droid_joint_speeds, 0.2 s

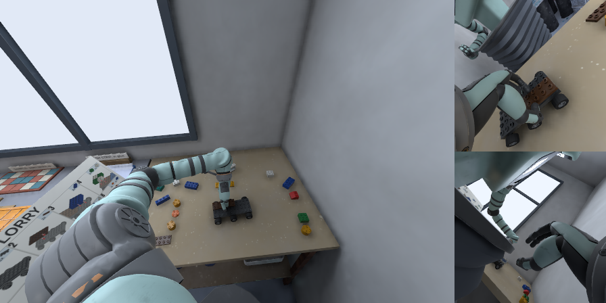R joints -33 33 -11 136 136 -58 -81, 198 -102 157, 29 82 -50, 17 47 87, 35, tips 13 16 104, 18 63 106, 4 64 105. L joints 28 60 -33 91 138 -118 -66, 352 325 39, -4 2 -100, 65 76 -1, 17, tips 14 -19 91, 14 -58 92, 5 -38 54. Torso joints 282. Base. Head 40 35. Camera 103 57 622, 58 53 -63, 64 -77 -5

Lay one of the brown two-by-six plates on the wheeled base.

[0.00, 0.00, 0.00, 0.00, 0.00, 0.00, 0.00, 0.57, 0.000, 0.000, 0.000, 0.000, 0.000, 0.000, 0.000, 0.000, 0.000, -0.01, -0.02, 0.00, -0.02, -0.02, 0.01, -0.02, 0.98, 0.000, 0.000, 0.000, 0.000, 0.000, 0.000, 0.000, 0.000, 0.000, 0.000, 0.000, 0.000, 0.00, 0.00, 0.00]
